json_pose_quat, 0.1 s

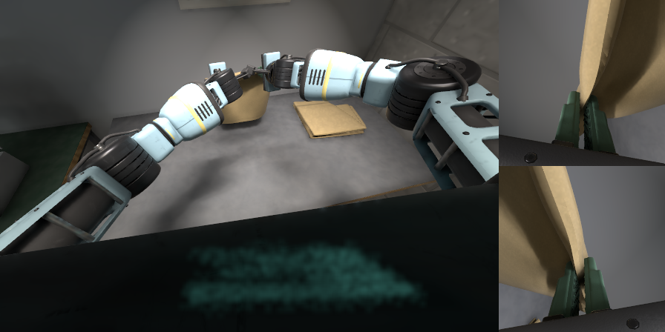R 769 -158 1083, 91 16 -39, 39 6 92, 8. L 740 14 1078, 91 15 -39, -39 -5 -92, 7. Base. Head -9 54. Camera 101 -11 1421, 58 -9 -81, -15 -99 0
{"right": {"position": [0.769, -0.158, 1.083], "rotation": [0.352, 0.540, 0.637, 0.423], "gripper": 0.008}, "left": {"position": [0.740, 0.014, 1.078], "rotation": [0.423, -0.634, 0.542, -0.353], "gripper": 0.007}, "base": [0.000, 0.000, 0.000], "head": [-0.151, 0.949]}

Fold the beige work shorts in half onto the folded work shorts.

{"right": {"position": [0.775, -0.156, 1.086], "rotation": [0.364, 0.532, 0.626, 0.439], "gripper": 0.004}, "left": {"position": [0.745, 0.016, 1.082], "rotation": [0.441, -0.626, 0.531, -0.363], "gripper": 0.004}, "head": [-0.150, 0.950]}
